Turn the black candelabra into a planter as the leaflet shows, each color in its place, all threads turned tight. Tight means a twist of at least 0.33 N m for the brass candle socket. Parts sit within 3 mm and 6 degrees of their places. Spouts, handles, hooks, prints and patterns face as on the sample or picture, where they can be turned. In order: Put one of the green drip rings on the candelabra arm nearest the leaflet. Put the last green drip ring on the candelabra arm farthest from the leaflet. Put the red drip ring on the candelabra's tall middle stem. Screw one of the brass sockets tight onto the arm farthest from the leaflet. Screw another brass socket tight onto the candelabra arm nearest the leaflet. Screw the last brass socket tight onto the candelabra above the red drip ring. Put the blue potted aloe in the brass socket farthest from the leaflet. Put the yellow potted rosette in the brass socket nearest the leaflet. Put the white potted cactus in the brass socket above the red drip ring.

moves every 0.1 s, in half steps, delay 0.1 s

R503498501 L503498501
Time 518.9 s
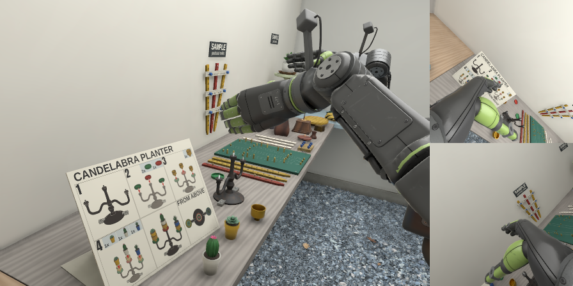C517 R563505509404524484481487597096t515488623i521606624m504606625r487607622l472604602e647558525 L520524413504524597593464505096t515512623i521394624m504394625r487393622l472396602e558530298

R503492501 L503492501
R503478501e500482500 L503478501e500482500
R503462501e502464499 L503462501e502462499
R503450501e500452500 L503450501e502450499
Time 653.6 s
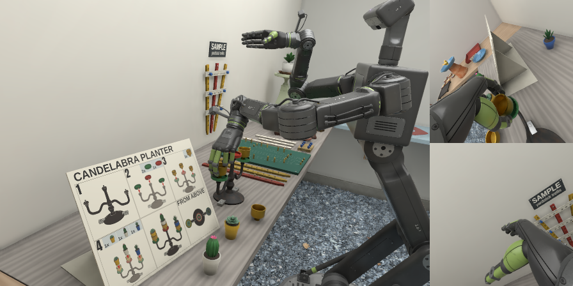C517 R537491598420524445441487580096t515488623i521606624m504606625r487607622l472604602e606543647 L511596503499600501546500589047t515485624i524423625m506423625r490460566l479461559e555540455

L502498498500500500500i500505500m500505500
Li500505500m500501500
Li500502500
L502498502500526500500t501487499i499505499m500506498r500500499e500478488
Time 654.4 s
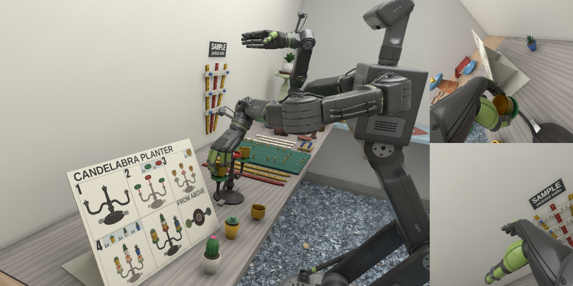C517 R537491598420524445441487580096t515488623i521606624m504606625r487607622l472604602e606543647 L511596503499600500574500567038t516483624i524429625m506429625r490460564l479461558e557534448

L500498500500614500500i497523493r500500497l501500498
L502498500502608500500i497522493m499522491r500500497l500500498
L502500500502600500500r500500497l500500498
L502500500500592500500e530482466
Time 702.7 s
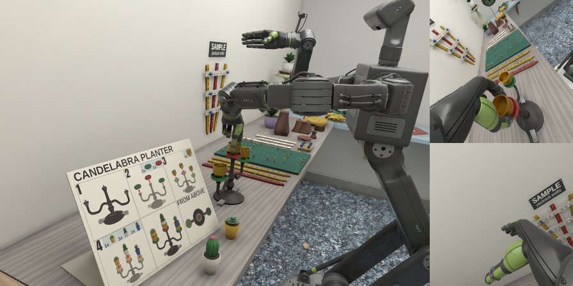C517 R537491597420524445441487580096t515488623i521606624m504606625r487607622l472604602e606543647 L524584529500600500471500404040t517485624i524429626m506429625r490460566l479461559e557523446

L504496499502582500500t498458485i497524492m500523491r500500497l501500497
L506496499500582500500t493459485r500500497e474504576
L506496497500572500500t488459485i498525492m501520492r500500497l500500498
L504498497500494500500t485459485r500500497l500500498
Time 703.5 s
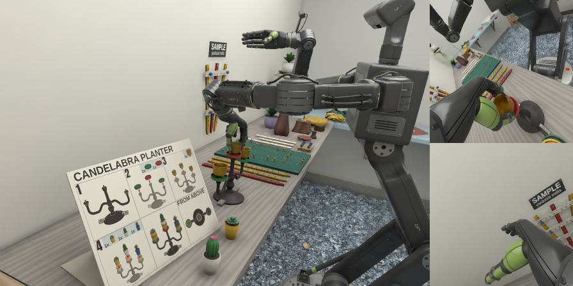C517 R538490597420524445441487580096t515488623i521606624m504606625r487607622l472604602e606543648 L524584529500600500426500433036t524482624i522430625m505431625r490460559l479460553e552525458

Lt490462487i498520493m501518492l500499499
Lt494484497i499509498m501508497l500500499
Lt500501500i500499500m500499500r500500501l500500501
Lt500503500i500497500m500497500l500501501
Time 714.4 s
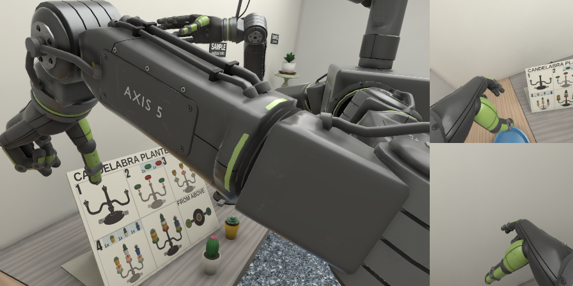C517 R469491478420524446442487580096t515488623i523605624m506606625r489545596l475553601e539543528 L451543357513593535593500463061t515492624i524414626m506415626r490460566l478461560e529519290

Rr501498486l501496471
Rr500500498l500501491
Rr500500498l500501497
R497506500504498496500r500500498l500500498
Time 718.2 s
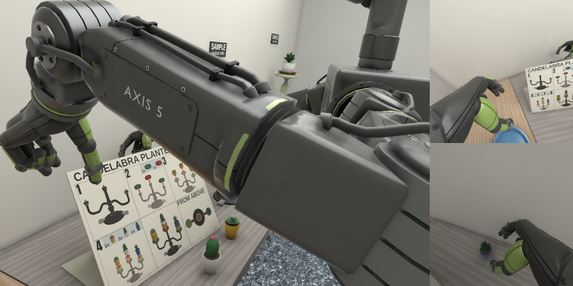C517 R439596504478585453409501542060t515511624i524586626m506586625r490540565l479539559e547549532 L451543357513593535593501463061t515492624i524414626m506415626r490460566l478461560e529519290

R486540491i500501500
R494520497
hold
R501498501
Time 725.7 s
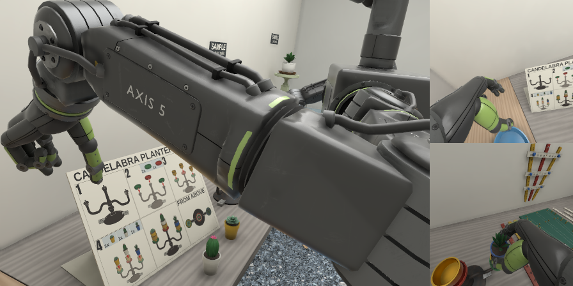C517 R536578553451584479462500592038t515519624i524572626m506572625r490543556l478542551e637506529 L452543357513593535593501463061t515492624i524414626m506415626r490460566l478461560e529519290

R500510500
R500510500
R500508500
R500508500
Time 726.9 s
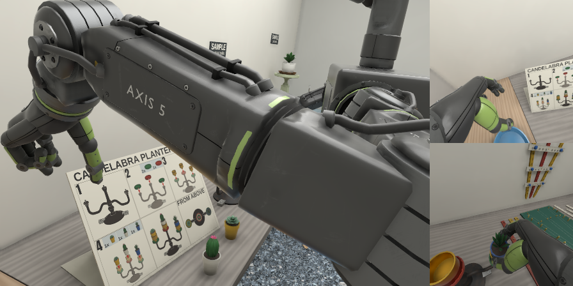C517 R536586553450584479462500592038t515519624i524572626m506572625r490543556l478542551e637511531 L452543357513593535593501463061t515492624i524414626m506415626r490460566l478461560e529519290

R501508499
R501508499
R500506500501500499500
R500498500500500500500
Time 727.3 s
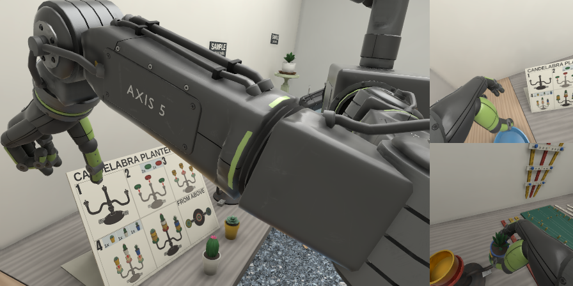C517 R536587553450584479462500592038t516519624i524572626m506572625r490543556l478542551e636512531 L452543357513593535593501463061t515492624i524414626m506415626r490460566l478461560e529519290

hold
hold
hold
hold
hold
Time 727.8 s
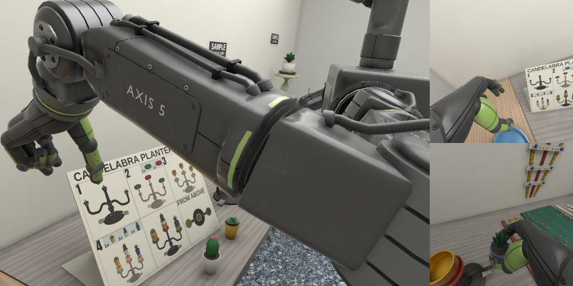C517 R536587553450584479462500592038t516519624i524572626m506572625r490543556l478542551e636512531 L452543357513593535593501463061t515492624i524414626m506415626r490460566l478461560e529519290

R500500500501500499500t501511498i500494499m500494498
Rt500504500i500498500m500498500
Rt500499500i500501500m500501500
Rt500497500i499503500m500503500
Rt500495500i499505500m500505500
Rt499490500i500512500m500511500r500498503l500499504
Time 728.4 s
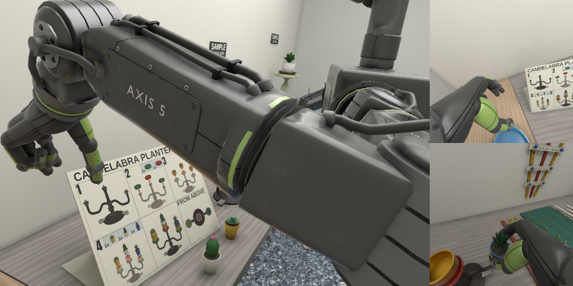C517 R536587553451585480462500592042t516517624i524574626m506574625r490543556l478542551e636512531 L452543357513593535593501463061t515492624i524414626m506415626r490460566l478461560e529519290

Rt499494500i500509500m500509500l500499503
Rr500498507l501498506
Rt500501500m500501500r500500504l500500503
Rr500499503l500500503
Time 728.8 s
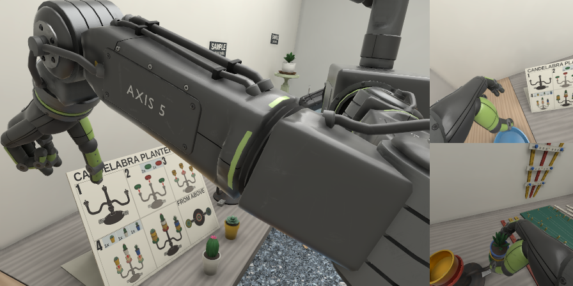C517 R536587553451585480462500592059t515509624i524584626m506584625r490541560l478540554e636512531 L452543357513593535593501463061t515492624i524414626m506415626r490460566l478461560e529519290

R500498500i500499500r500500502l500500502
Rr500500502
Rr500500502
Rr500500502l501500501
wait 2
Rl500499501
hold
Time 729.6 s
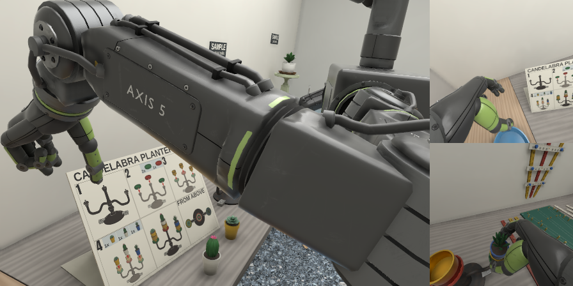C517 R536587553451585480462500592058t515510625i524583626m506583625r490541566l479539560e636512531 L452543357513593535593501463061t515492624i524414626m506415626r490460566l478461560e529519290

R499500499
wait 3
R510482504t500497500i500503500m500503500
R520462509
R531440512m500502500
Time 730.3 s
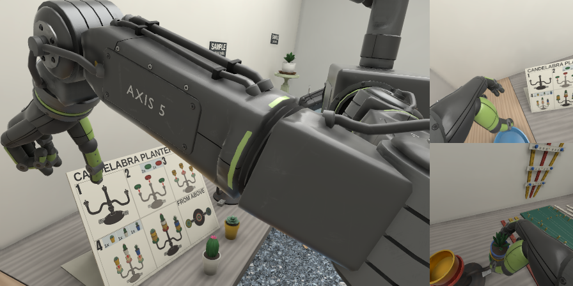C517 R537586553451585480462500592058t515510625i524583626m506584625r490541566l478539560e637511531 L452543357513593535593501463061t515492624i524414626m506415626r490460566l478461560e529519290

R528426512t500499500
R487432493500498497500
R441446468500496497500
R413462456500494497500
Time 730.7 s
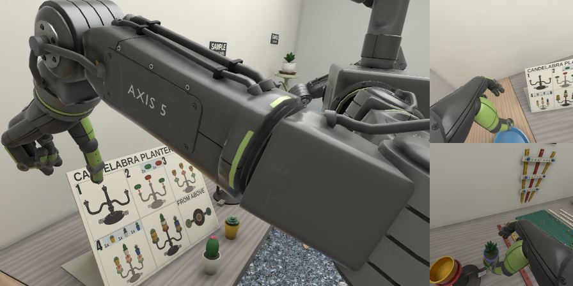C517 R540572554451585480461500592063t515508625i524586626m506586625r490541566l478539560e639498526 L452542357513593535593501463061t515492624i524414626m506415626r490460566l478461560e529519290

R408470456501494499500
R409474451503494497500
R413470447502492496500
R416468442502492496500
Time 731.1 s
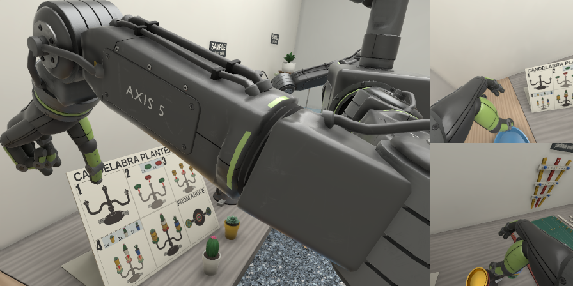C517 R521565544455586478457500590063t515508625i524586626m506586625r490541566l478539560e627504536 L451543357513593535593501463061t515492624i524414626m506415626r490460566l478461560e529519290

R419466439503492497500
R424464435503492497500
R429464432503492497500
R436464425504492496500
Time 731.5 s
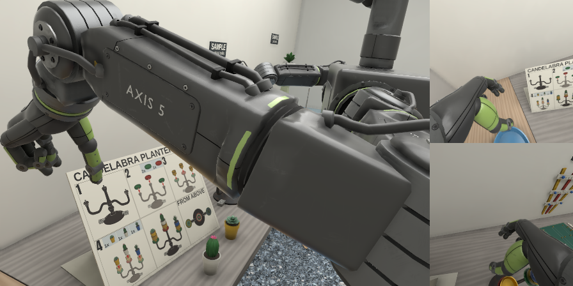C517 R504558531459588477451500587063t515508625i524586626m506586625r490541566l478539560e608519546 L451543357513593535593501463061t515492624i524414626m506415626r490460566l478461560e529519290

R444466418504492496500
R451472411502492496500
R458480404502492496500e373532483
R465486400504494496500
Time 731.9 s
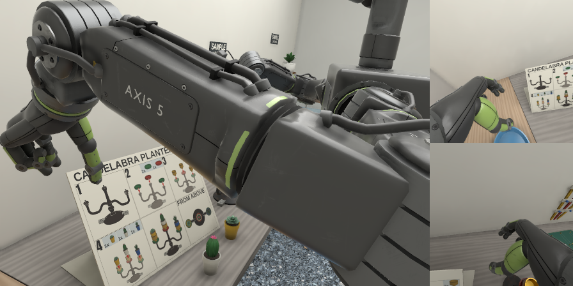C517 R491552513464590476446501584063t515508625i524586626m506586625r490541566l478539560e581532548 L451543357513593535593500463061t515492624i524414626m506415626r490460566l478461560e529519290

R471488398503494497500
R477494398503492497500e389508457
R482496398503492497500e400482457
R485498401503492497500e410458456
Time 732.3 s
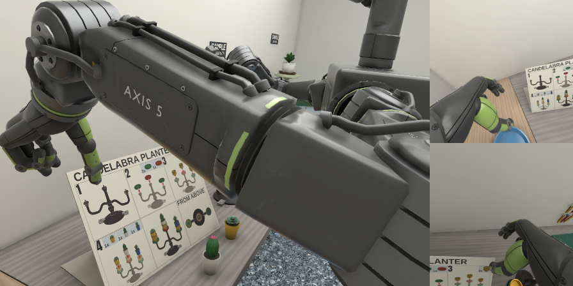C517 R484550492467592476442500581063t515508625i524586626m506586625r490541566l478539560e555536540 L451543357513593535593500463061t515492624i524414626m506415626r490460566l478461560e529519290

R486500408e422444456
R490500429500496497500e443448463
R495500452e462462472
R499498479500498500500
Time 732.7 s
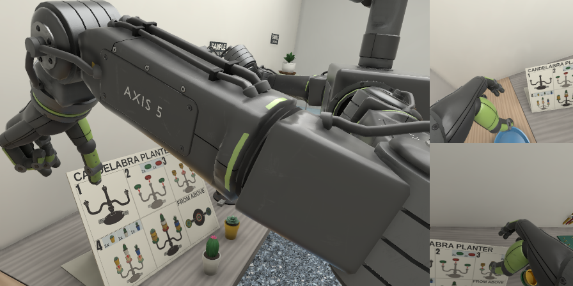C517 R481550472470593477439500579063t515508625i524586626m506586625r490541566l478539560e538526531 L451543357513593535593500463061t515492624i524414626m506415626r490460566l478461560e529519290

hold
hold
hold
hold
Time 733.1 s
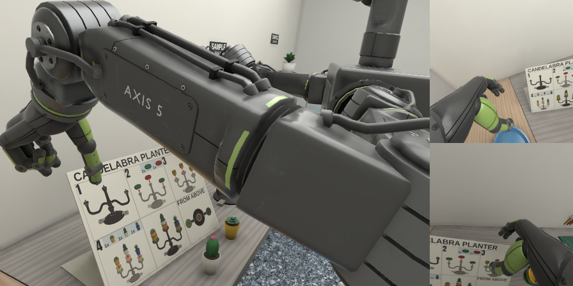C517 R480550469470593477438500579063t515508625i524586626m506586625r490541566l478539560e536524530 L451543357513593535593500463061t515492624i524414626m506415626r490460566l478461560e530519290

R503498500
hold
R504498502
hold
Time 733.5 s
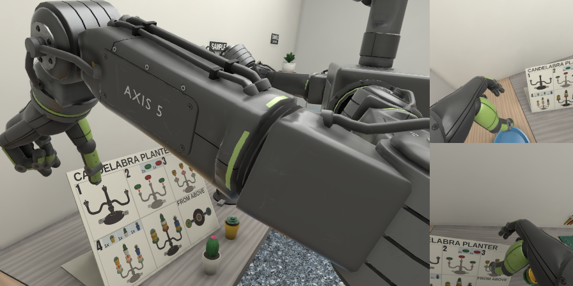C517 R480550469471593477438500578063t515508625i524586626m506586625r490541566l478539560e536524530 L451543357513593535593500463061t515492624i524414626m506415626r490460566l478461560e530519290

R504498502
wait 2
B496500500
B485500500
B469500500
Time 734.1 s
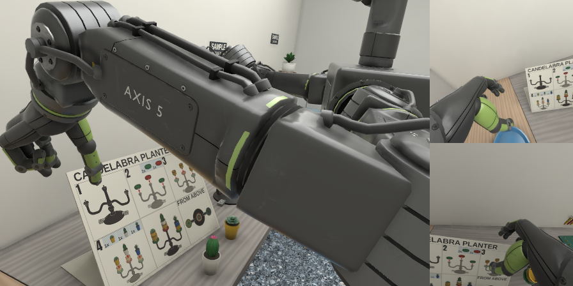C517 R481550469471593477438500578063t515508625i524586626m506586625r490541566l478539560e536524530 L452543357514593535593500463061t515492624i524414626m506415626r490460566l478461560e530519290

B455501500
B446501501
B444501501
B448501501
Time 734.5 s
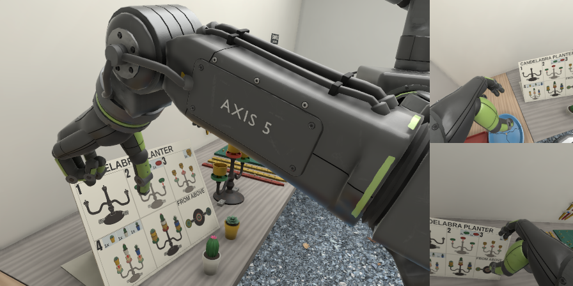C517 R501550463470593477438500578063t515508625i524586626m506586625r490541566l478539560e553523525 L472542350513593535593501464061t515492624i524414626m506415626r490460566l478461560e548519284

B459501500
B474500500
hold
hold
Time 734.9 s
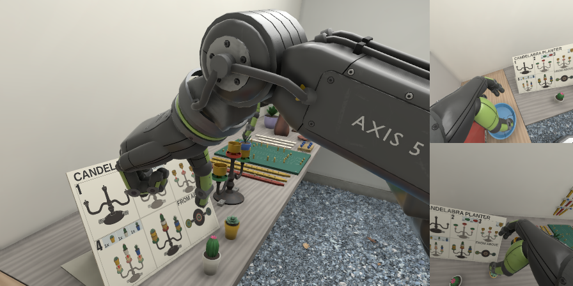C517 R517549458470593477438499578063t515508625i524586626m506586625r490541566l478539560e570524519 L488542346513593535593501464062t515492624i524414626m506415626r490460566l478461560e564519279

hold
hold
hold
hold
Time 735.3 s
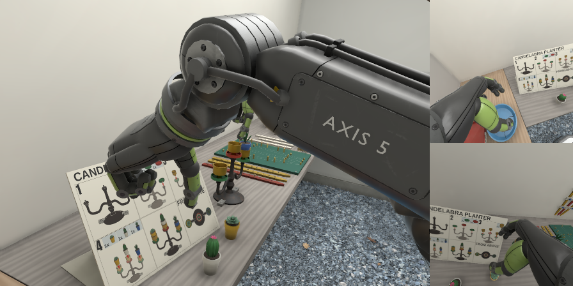C517 R514551459471593477438500578063t515508625i524586626m506586625r490541566l478539560e570524519 L484543347514593535593500464062t515492624i524414626m506415626r490460566l478461560e564519279

hold
hold
hold
hold
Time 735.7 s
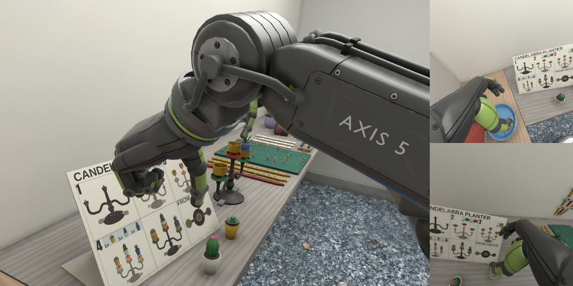C517 R515550459470593477438500578063t515508625i524586626m506586625r490541566l478539560e570524519 L486543346513593535593501464062t515492624i524414626m506415626r490460566l478461560e564519279

R507518504e506498503
R513540505e513500510
R514566512e521520516
R512586516e525538518
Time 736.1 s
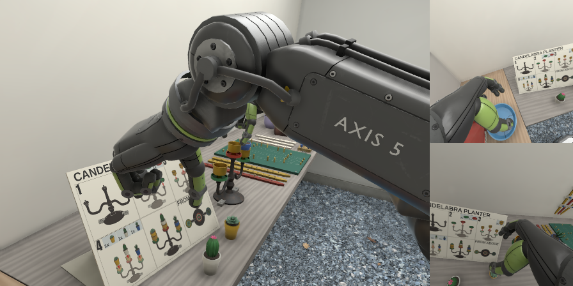C517 R516556459470593477438500578063t515508625i524586626m506586625r490541566l478539560e571524521 L486543346513593535593500464062t515492624i524414626m506415626r490460566l478461560e564519279

R517600520
R524602522
R531600520
R536596521
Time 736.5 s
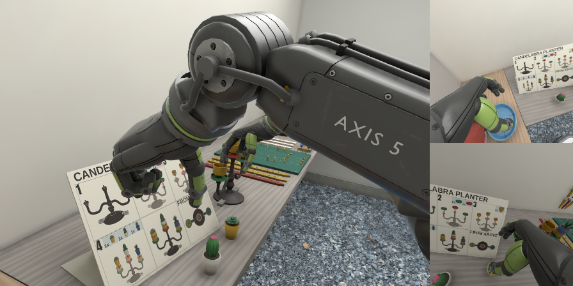C517 R519578464471593477438500578063t515508625i524586626m506586625r490541566l478539560e578534524 L486543346513593535593500464062t515492624i524414626m506415626r490460566l478461560e564519279

R539592518
R539586518
R531568515497500500500
R522546512
